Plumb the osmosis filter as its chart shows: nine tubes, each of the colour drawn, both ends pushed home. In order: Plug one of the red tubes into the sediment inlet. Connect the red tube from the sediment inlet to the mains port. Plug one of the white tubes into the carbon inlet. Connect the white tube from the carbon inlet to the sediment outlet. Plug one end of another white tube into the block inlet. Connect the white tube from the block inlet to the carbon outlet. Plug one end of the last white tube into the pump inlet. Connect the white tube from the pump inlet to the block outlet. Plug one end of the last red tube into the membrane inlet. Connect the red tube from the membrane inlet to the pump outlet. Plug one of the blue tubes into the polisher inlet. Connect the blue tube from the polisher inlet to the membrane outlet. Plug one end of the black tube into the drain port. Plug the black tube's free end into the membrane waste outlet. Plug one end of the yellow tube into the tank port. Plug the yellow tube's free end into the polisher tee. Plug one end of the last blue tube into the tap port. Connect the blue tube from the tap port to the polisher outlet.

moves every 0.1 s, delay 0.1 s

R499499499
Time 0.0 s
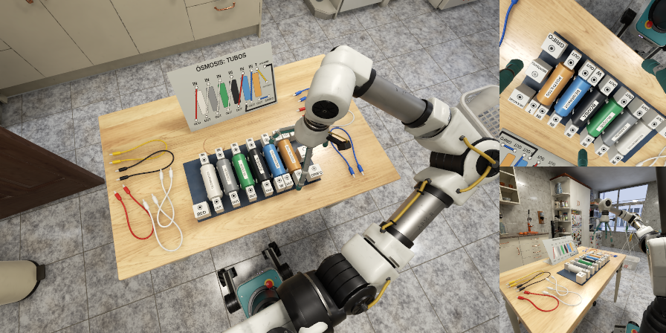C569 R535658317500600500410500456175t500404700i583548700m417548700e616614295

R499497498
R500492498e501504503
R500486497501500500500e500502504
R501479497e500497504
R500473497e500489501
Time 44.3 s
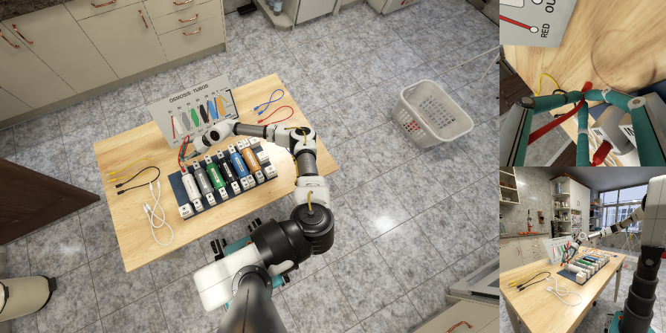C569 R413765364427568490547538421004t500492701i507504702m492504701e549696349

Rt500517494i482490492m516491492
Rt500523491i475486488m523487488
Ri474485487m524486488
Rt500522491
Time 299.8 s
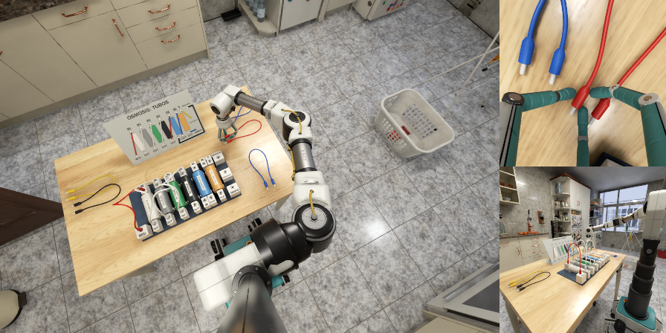C569 R467778401500600501544501410022t500483700i515509699m485509699e541680356

Rt500501500i500499500m499500500
Rt500507497i493495497m507495497
Rt500513495i486490494m514491494
Rt500518493i480487491m520488491
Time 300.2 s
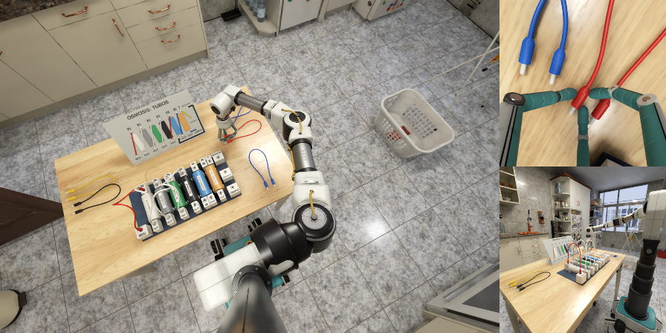C569 R467778401500600501544501410018t500484699i513508699m487508699e541680356

Ri483487492m514489494
Ri488489494m511489495
R500500498
hold
hold
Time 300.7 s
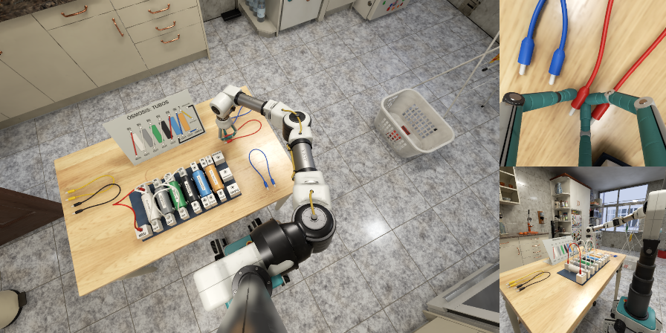C569 R467778401500600501544501410008t500485699i505507696m496507696e541680356

R500491498
R500482498500500500500e503490503
R499470499
R500463499
R499455498
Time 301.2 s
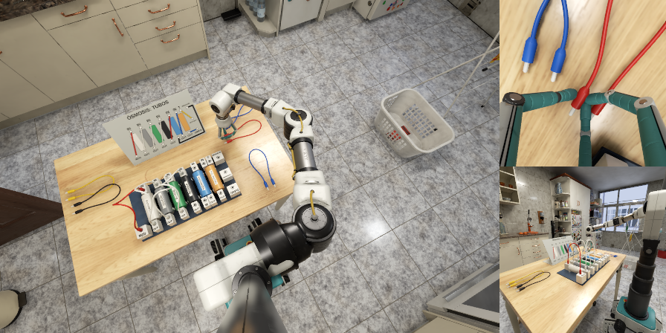C569 R467774400500600501544501410008t500485699i505507696m496507696e542677356

R499447498500499500500
R498438498500498500500
R499431498
R498424498500497500500
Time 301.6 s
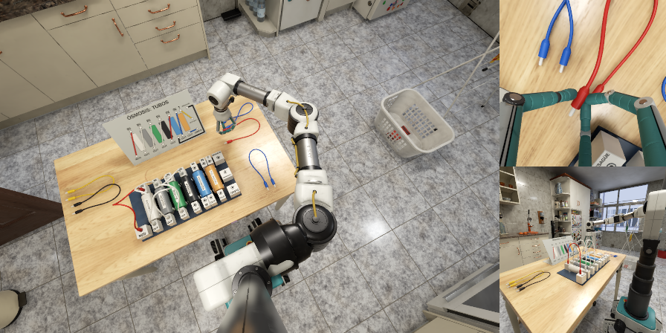C569 R467755400500600501545501411008t500485699i504507696m496507696e546667358

R498420496500496500500
R497418496500495499500
R497417495500494499500i490488495m511488494
R496417495500493499500
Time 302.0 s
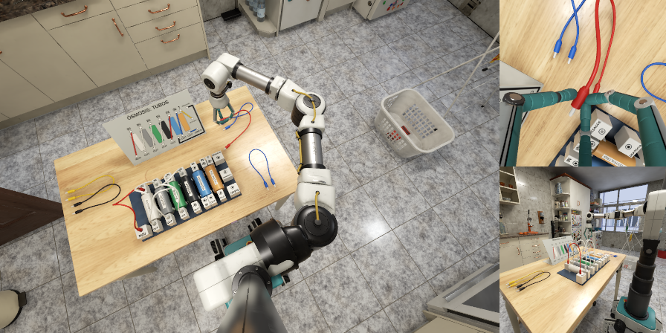C569 R466732400499600501549501413008t500485699i505507696m496507696e547658359

R495417494500491500500
R494417493500489500500
R493418491500487500500
R490419488500484499500
